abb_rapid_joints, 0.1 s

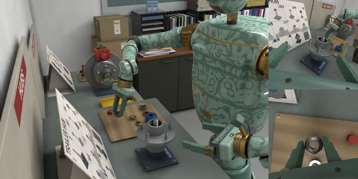R joints 77 56 -84 119 84 -88 -100, 476 -229 64, 34 7 -94, 20 -98 0, 40. L joints 2 42 18 119 -90 80 -77, 417 253 203, 39 -90 -18, -92 -40 0, 110. Torso joints 333. Base. Camera 862 765 664, -39 -82 -42, -90 44 -4
T_ROB_R: MoveAbsJ [76.6,56.4,-83.6,119.3,84.5,-87.9,-100.0], vmax, fine, tool0;
T_ROB_R: g_MoveTo 40.3;
T_ROB_L: MoveAbsJ [1.6,42.4,17.8,119.2,-89.6,80.2,-77.4], vmax, fine, tool0;
T_ROB_L: g_MoveTo 110.0;
Set_torso [333.1];
Set_base [0.0,0.0,0.0];

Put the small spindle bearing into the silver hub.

T_ROB_R: MoveAbsJ [83.2,54.1,-82.4,121.7,93.5,-95.1,-96.0], vmax, fine, tool0;
T_ROB_R: g_MoveTo 35.5;
T_ROB_L: MoveAbsJ [1.6,42.4,17.7,119.1,-89.6,80.2,-77.5], vmax, fine, tool0;
